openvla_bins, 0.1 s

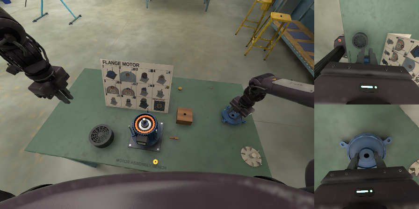R 471 66 768, 0 57 82, 48 72 -50, 46. L -360 -23 499, 0 56 83, 17 -81 56, 12. Base. Camera 1480, 0 -57 -82

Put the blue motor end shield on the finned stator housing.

116 125 119 129 128 129 86 128 128 128 128 128 128 28 128 128 128
